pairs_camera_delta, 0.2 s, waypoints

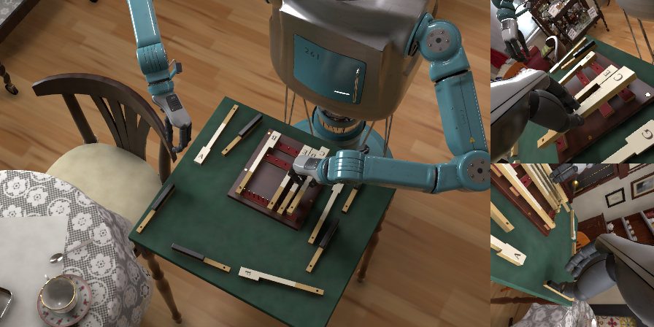R -181 -55 1739, -18 75 64, 65 58 -49, 22, tips 15 28 125, 21 65 126, 4 65 125. L 158 44 1724, 4 47 88, 87 42 -26, 8, tips 14 -35 125, 20 -58 126, 4 -58 126. Base. Camera 2406, -4 -49 -87

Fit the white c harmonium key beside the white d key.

R: position x=+0 y=+0 z=+0 grip=-1 thumb thumb_x=+1 thumb_y=+1 thumb_z=-1 index index_x=+0 index_y=+0 index_z=-1 middle middle_x=+0 middle_y=+0 middle_z=+0 | L: position x=+1 y=+2 z=+3 rotation rx=+0.7 ry=-1.4 rz=+0.2 grip=-8 thumb thumb_x=+1 thumb_y=-13 thumb_z=-4 index index_x=+0 index_y=+9 index_z=-3 middle middle_x=+0 middle_y=+5 middle_z=-2
